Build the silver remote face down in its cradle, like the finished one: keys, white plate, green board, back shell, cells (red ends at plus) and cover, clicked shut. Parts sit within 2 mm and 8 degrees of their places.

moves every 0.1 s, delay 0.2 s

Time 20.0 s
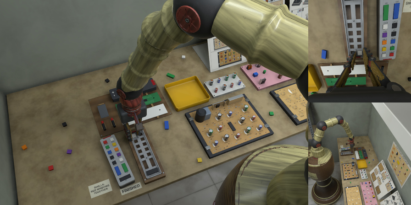C553 R484731382500600500407500463023e523569350

R501491499
R503483498500499500500
R509473496500496500500
R518467492500491500500
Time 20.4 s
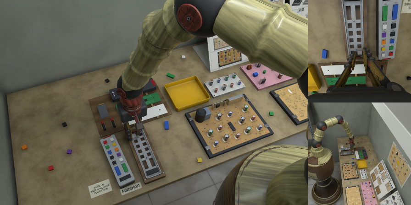C553 R484729382500600500407500463023e524568350

R535473486500480500500
R550483480500469499500
R559493476500462499500
R561497476500460499500
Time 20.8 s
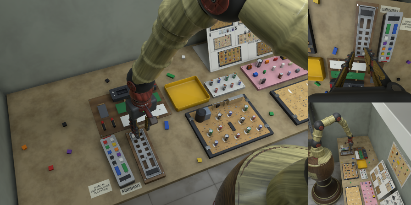C553 R495718378499600500417499444035e531557346

R562500475500460499500
R561499476501461499500
R559499476501462499500
R555501478500464499500
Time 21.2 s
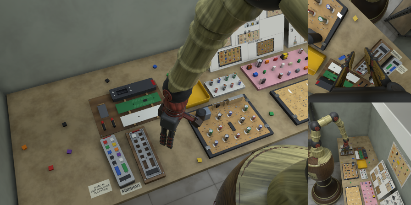C553 R520717368499600500461500408035e543549343

R546509481500472499500
R535516486500481499500
R522521491500489499500
R512521495500494499500
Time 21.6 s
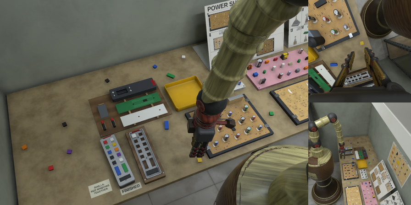C553 R541719359499600500506500400035e554547342

R505517498
R503511498
hold
R502500498
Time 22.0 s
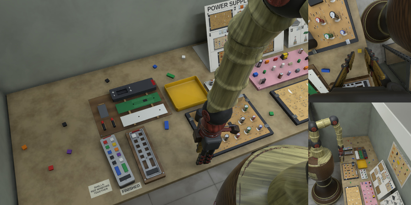C553 R546727358500600499515499401035e554554346

R501499499
hold
hold
hold
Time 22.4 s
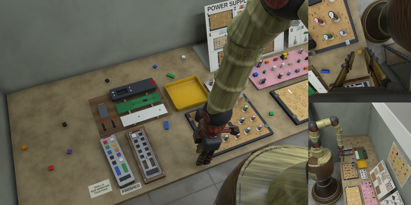C553 R546728358500600500514500401035e554556346

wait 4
R501503499500501500495
R501507499500502500500
R501509498500502500500
R501509499
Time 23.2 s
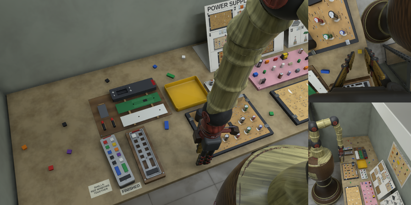C553 R546729358500600500514500401035e554556347

R501506499
R501504499
hold
hold
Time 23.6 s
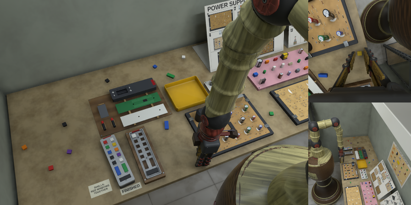C553 R546733358500600499512499401030e553560348

Re511502484
R500498499500500500482
R501498499
Re509503488
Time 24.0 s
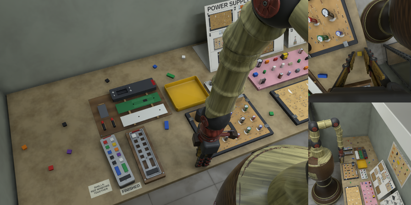C553 R546734358500600500512499401030e554561347

hold
hold
hold
hold
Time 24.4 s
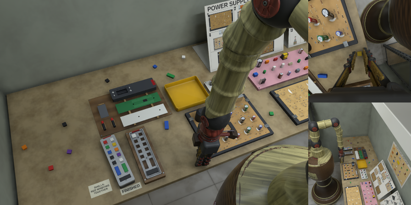C553 R546734358500600499512499401020e553561348

hold
hold
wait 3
R500492499
R499483499
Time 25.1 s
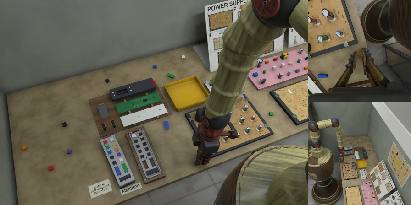C553 R546734358500600499512499401016e553561348

R495472501
R487466503500499500500
R470468509500496500500
R454476514500493500500
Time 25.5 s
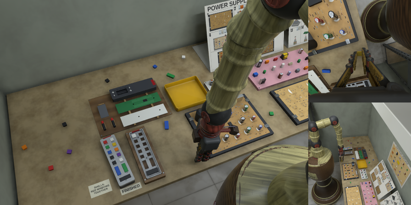C553 R544726358500600500512500401016e554555345

R443486518499492500500
R439494519499492501500
R438498519500492501500
R439499519500492501500
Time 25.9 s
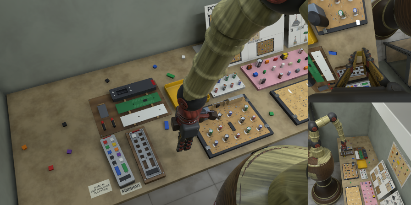C553 R525717365501600500522500402016e549549340

R442499517500493501500
R447501516500493502500
R456509513500494502500
R467517510500496501500
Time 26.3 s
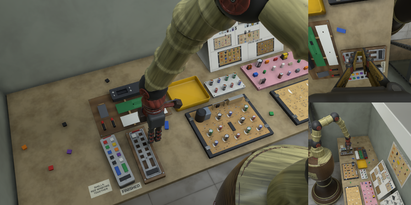C553 R499718373501600500532499405016e536554342

R481521505
R491521502
R498516500
R500510499
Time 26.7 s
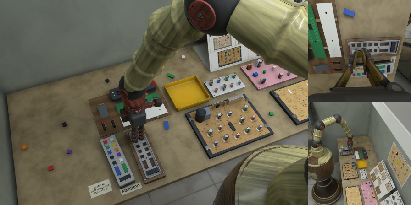C553 R487725377501600499537499407016e527563345

hold
R501500499
hold
hold
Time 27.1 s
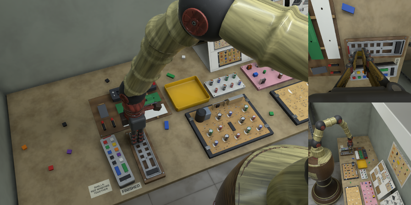C553 R486730377500600500537500407016e525567347

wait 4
R501499499
R501500499
R500501499
R500501499
R501501499
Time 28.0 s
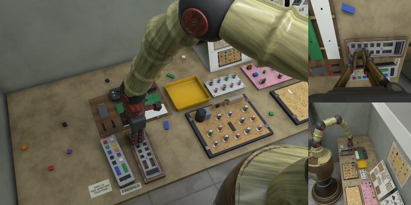C553 R487730377500600500537500407016e525568347

hold
R501500499
hold
hold
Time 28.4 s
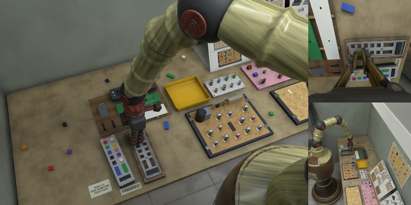C553 R486731377500600500537500407016e525568347

hold
hold
R501498498
R501498498500500500510
R501498499500500500507
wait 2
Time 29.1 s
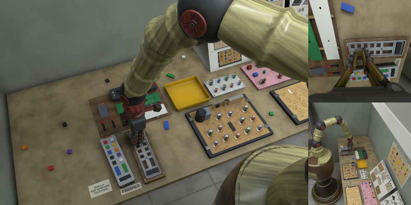C553 R487731377500600499537499407016e525568347

hold
hold
R501497499
R501492499
R500485499
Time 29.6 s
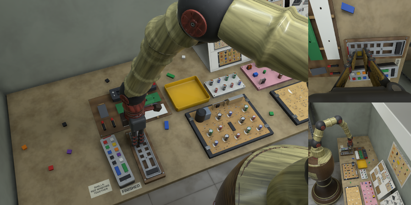C553 R487731377500600499537499407023e525568347

R500474499
R500466499
R501464499
R501468499
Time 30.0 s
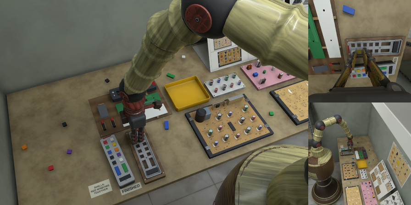C553 R487725377500600500537500407023e527564345

R501476499
R500484499
R500492499
hold
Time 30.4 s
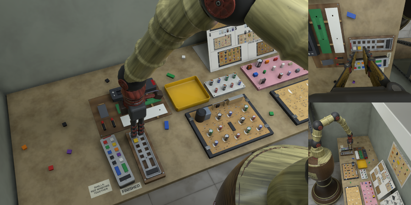C553 R487712377500600500537500407023e531555342

hold
hold
hold
B506497500
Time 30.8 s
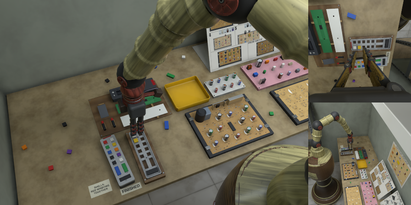C553 R486711377500600499537499407023e532554341

B515492500
B523488500
B526487500
B525487500
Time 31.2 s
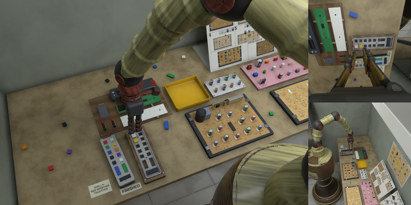C553 R483710379500600500537500407023e529554343

B519490500
hold
hold
hold
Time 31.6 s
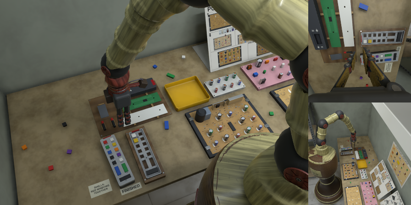C553 R475711387501600499537499407023e521554350

hold
hold
R493501498500500500512
R487500494500501500500
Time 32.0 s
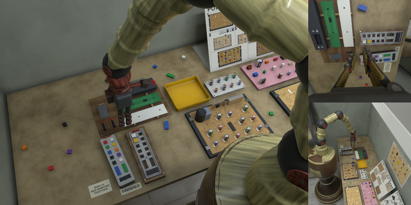C553 R475711386500600500537500407023e521553350

R478501489500503500500
R467502485500506500500
R457505482500511500500
R449506480500515500500
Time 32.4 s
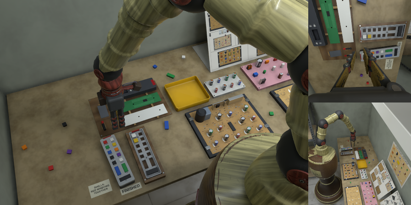C553 R468712383500600499534499406030e517555349

R444507478500517501500
R444507477500517501500
R447507478500516501500
R452507480500515501500
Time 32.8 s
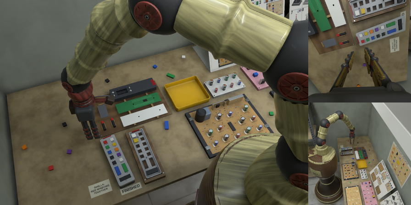C553 R446715375501600500513500401035e505563345

R462512484500512502500
R471518489500509502500
R484521493499505501500
R492520497499503501500
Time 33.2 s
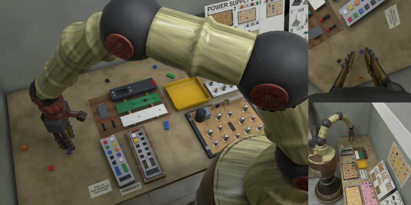C553 R427721368501600500493500400035e494572340

R498515499
R501509500
hold
hold
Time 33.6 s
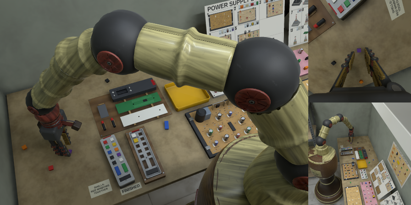C553 R423729366501600499489499401035e489581340

hold
R501499500
hold
hold
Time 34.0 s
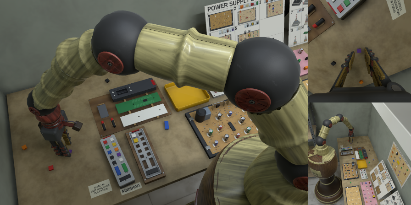C553 R423729366500600499489499401035e489581341

hold
hold
hold
R501498500
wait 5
R503504501500499500495
R504510501
R504513500
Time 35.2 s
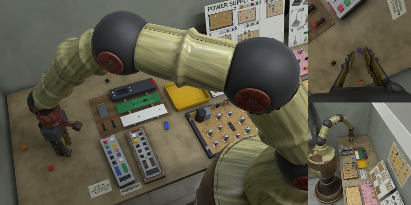C553 R423729366500600499489499401035e489581341

R502512500
R502510500
R501506500
hold
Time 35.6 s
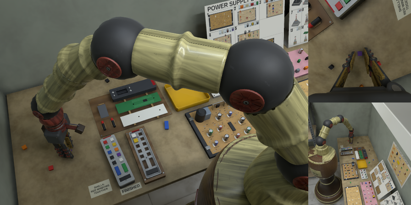C553 R424736367501600499490499401030e488585342

hold
hold
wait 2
R501496499
R501492499500500501490
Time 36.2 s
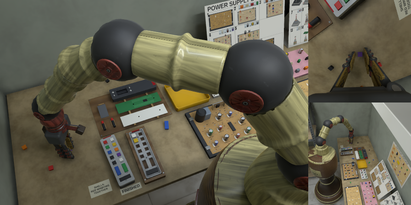C553 R424736367501600500490500401030e487586342

R501492500500500501482
R501495500
hold
hold
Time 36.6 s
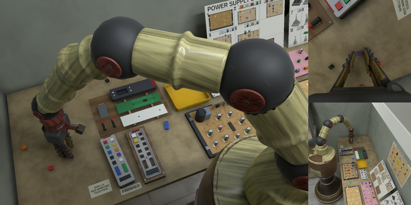C553 R424734367500600500490500401030e488585341

hold
hold
hold
hold
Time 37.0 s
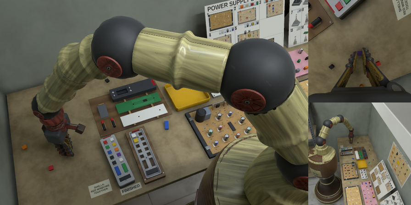C553 R424734367500600499490499401016e488585341

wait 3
R501491500
R502482500
R507470500500498500500
R516463499500496500500
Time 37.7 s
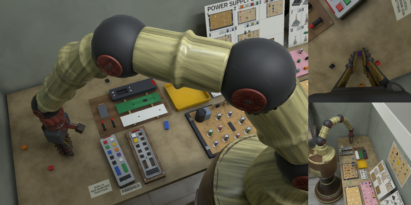C553 R424733367500600500490499401016e488584341

R534465499500493500500
R552473500500489499500
R563486500500487499500
R566494500500486499500
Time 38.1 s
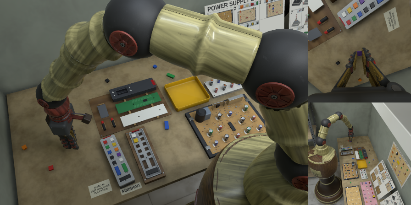C553 R434719367499600500497500400016e495571340

R567500499500485498500
R566499500500486498500
R564499500500486499500
R561500500501487499500
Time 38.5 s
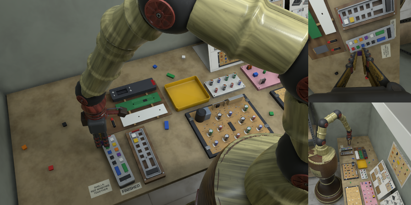C553 R462717366499600500518500402016e509559341

R552506499501490499500
R541513499500493499500
R526519499500496499500
R513521500
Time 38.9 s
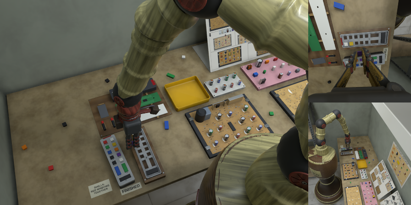C553 R485719366499600500534500406016e520553343

R505517500
R502510499
R501503499
hold
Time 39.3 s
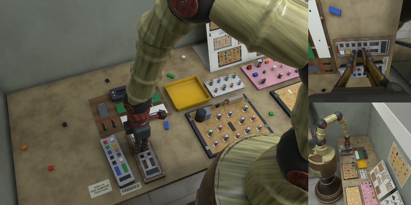C553 R490727366500600500537499407016e519558347

hold
hold
hold
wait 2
R501501500
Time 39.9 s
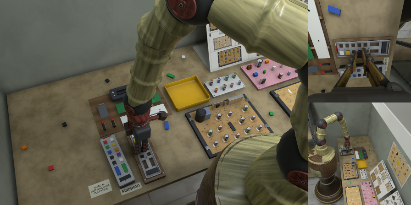C553 R491728366500600500537500407016e518559347

R500504500
R500505499
R500503499
R501501499
R501501500
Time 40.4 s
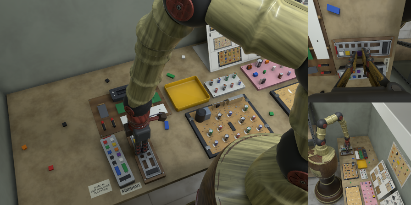C553 R490730366500600500537500407016e518561347

R501501500
hold
R501500499
hold
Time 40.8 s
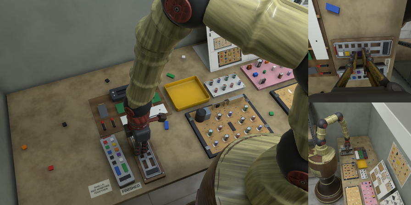C553 R490730366500600500537500407016e517562348

hold
hold
hold
hold
R501498500500500500510
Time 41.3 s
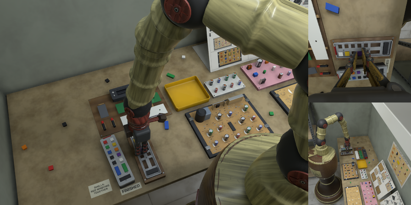C553 R490731366500600500537500407016e517562348

R501498500500500500507
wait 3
R501498499
R501497499500500500512
R501492499
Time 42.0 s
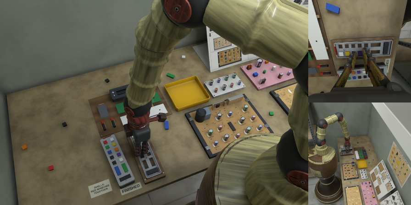C553 R490731366500600500537500407023e517562348

R500485500
R495475501
R488468504500499500500
R473470510500498500500
